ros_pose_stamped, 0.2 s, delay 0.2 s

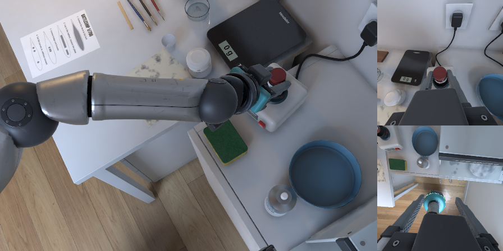R 460 -52 1107, 0 0 -100, 0 -100 0, 80. L 680 250 937, 69 16 -71, 22 -98 0, 35. Camera 437 20 1602, 6 34 -94, 86 -50 -12
right_pose: {position: {x: 0.4596, y: -0.0524, z: 1.1066}, orientation: {x: -1.000, y: 0.001, z: -0.001, w: 0.000}}
right_gripper: {position: 0.0800}
left_pose: {position: {x: 0.6801, y: 0.2496, z: 0.9369}, orientation: {x: -0.918, y: -0.103, z: -0.380, w: 0.043}}
left_gripper: {position: 0.0345}

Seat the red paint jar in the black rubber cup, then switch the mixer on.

right_pose: {position: {x: 0.4594, y: -0.0524, z: 1.1066}, orientation: {x: -1.000, y: 0.001, z: 0.000, w: 0.000}}
left_pose: {position: {x: 0.6816, y: 0.2510, z: 0.9359}, orientation: {x: -0.916, y: -0.103, z: -0.384, w: 0.047}}
left_gripper: {position: 0.0286}
